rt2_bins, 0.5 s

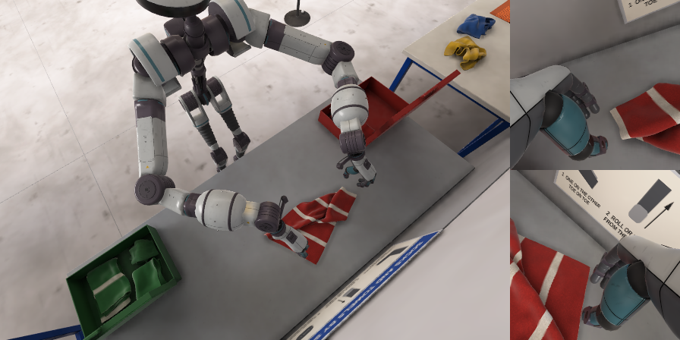R 881 -143 928, -1 0 -100, 97 23 -1, 46, tips 22 25 153, 30 90 155, 6 91 155. L 835 258 934, -13 -5 -99, -90 -41 14, 44, tips 22 -26 153, 29 -90 155, 6 -91 154. Base. Camera 954 -306 1988, -38 20 -90, 60 80 -7

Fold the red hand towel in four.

0 169 141 121 128 128 153 157 128 128 128 128 128 128 128 128 128 141 122 121 126 132 136 159 128 128 128 128 128 128 128 128 128 128 128 128
